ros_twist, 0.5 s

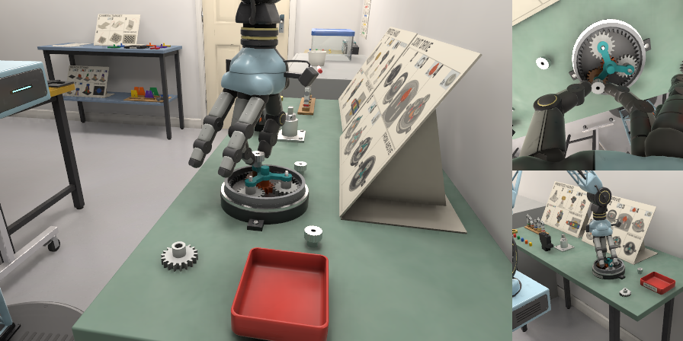R 633 80 85, -1 -1 -100, -51 -86 1, 21, tips 0 -23 175, 30 123 159, 0 21 178, -30 122 159. Camera 681 -533 313, -7 91 -40, 100 8 1

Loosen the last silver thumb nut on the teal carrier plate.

twist: {linear: {x: 0.000, y: 0.001, z: 0.001}, angular: {x: 0.02, y: 0.00, z: 1.52}}
gripper: {position: 0.003}
thumb: {thumb_x: 0.000, thumb_y: 0.039, thumb_z: -0.024}
index: {index_x: 0.000, index_y: -0.024, index_z: 0.018}
middle: {middle_x: 0.000, middle_y: -0.051, middle_z: -0.041}
ring: {ring_x: 0.000, ring_y: -0.024, ring_z: 0.017}
